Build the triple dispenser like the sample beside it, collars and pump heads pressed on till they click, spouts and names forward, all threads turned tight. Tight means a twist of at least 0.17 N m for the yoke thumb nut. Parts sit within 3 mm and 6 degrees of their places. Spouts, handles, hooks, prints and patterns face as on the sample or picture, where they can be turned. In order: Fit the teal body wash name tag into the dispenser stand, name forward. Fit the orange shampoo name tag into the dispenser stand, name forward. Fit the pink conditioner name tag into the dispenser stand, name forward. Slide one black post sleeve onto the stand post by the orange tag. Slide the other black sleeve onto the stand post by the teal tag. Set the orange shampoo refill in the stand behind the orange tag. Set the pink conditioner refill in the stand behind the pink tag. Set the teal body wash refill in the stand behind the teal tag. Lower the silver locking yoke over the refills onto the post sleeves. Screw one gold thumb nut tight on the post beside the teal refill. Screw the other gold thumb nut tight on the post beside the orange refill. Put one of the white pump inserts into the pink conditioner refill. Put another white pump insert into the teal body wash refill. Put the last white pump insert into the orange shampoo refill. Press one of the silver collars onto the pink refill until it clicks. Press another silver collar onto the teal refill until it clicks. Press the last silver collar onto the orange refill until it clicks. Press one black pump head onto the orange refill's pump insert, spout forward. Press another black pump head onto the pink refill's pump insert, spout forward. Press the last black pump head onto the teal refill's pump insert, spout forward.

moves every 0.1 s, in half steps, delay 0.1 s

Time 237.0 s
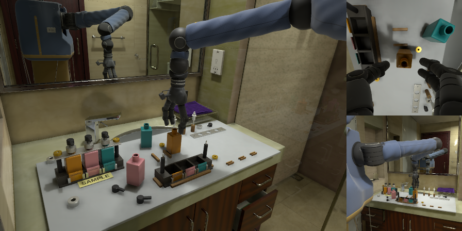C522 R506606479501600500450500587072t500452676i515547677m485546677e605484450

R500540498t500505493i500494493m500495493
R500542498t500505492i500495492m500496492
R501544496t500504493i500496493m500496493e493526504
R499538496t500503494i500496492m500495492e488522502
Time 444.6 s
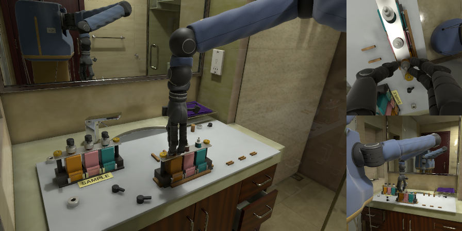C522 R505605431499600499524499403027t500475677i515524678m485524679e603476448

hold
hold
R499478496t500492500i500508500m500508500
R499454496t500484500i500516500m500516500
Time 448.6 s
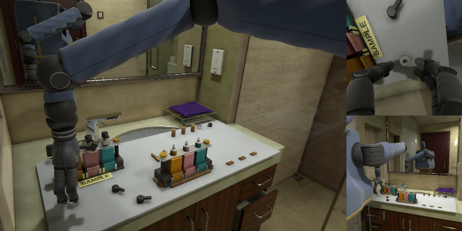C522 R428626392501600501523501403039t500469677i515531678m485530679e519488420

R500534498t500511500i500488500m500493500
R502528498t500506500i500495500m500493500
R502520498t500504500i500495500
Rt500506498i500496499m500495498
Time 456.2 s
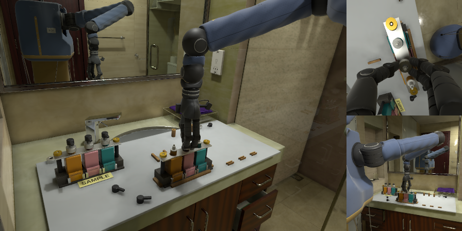C522 R517605439501600498523498403021t500478676i515521678m485521678e614475448

R500514498m500486495e503524505
R500518498t500520492i500483494m500484494
R502522498t500523490i500481493m500481493
R502524498t500527488i500478492m500478492
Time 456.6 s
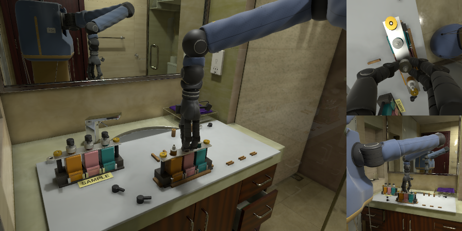C522 R517606439501600498523498403020t500478675i515521677m485521677e615477448

R502524498t500528487i500477491m500477491
hold
Rt500528487
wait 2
R501512496
R501504496500502500500
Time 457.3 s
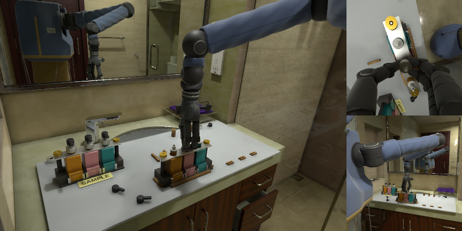C522 R517606440501600498523497403020t500479675i515520677m485521677e615477448

R501498496
R501492496
R501490496
Rt500526488i500479491m500478491
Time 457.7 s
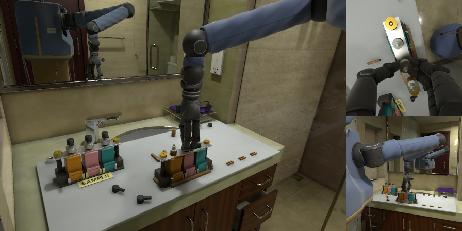C522 R517606440501600497522497403020t500478675i515521678m485521677e615477448

R499492496
Rt500528487i500477491m500476491
Rt500522491i500482494m500482494
R499494496t500508497i500494498m500494498
R499496496t500499500i500501500m500501500
R499498496t500498500i500502500m500502500
Rt500498500i500503500m500503500
Rt500498500m500503500
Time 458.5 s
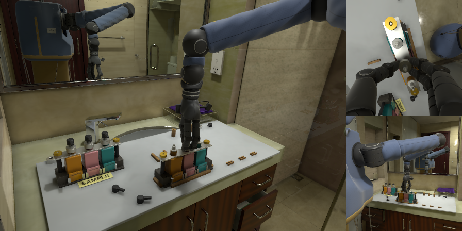C522 R517605439501600498522497403027t500475676i515523678m485524678e615477448

Ri500503499
R502494498t500497500i500504500m500503500
R502478498500498500500t500488500i500512500m500511500
R500454498500496500500t500485500i500516500m500515500
R499418496500490500500t500487500i500513500m500513500e510456488
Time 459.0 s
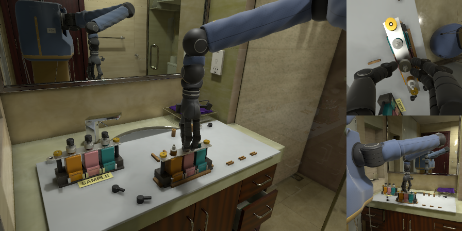C522 R517603440501600497523497403042t500467676i515531678m485531678e617475447

R499388496500484500500
R499368496500478500500
R500368498500474500500e516440478
R500370502500472500500e514438477
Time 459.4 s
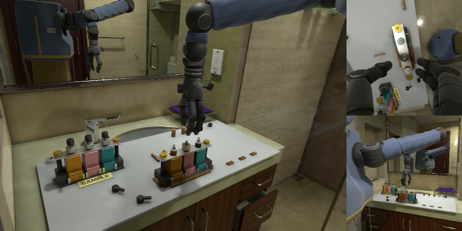C522 R517580439501600498535498406061t500458676i515541678m485541678e621462443

R502376510502470500500e511440475
R506400529500472498500e509434472
R513436553500474498500e505446474
R520486578500472500500e506482491
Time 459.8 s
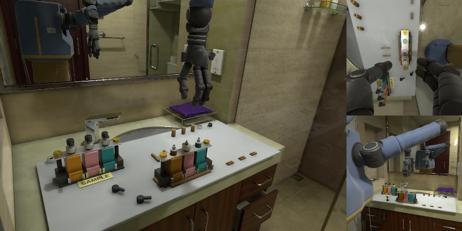C522 R518557444501600498553498415061t500458676i515541678m485541678e624449438

R525530595502470500500
R529558602502466500500
R526568601502464502500
R525568595502466502500
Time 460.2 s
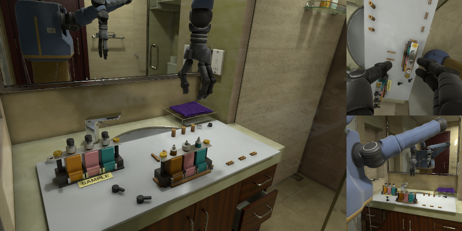C522 R523564464501600497572497430061t500457676i515541678m485541678e624454440

R526566591504466501500
R525568593504466501500
R526570597504464501500
R526574601504464501500
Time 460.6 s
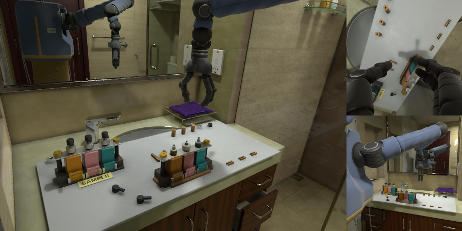C522 R528579485501600498587498451061t500457676i515541678m485541678e621461443

R528572598504466501500
R526570597502466502500
R526570597502466502500
R526570597504468501500
